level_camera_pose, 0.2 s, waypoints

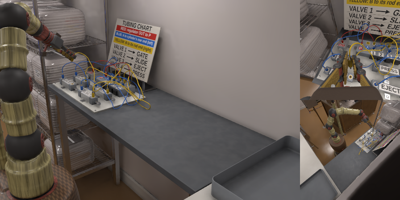R -420 430 1631, 43 65 63, 82 0 -57, 12. Camera 635, 0 39 92, 100 0 0
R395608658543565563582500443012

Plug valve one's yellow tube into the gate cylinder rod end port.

R394622658550560563579500438007
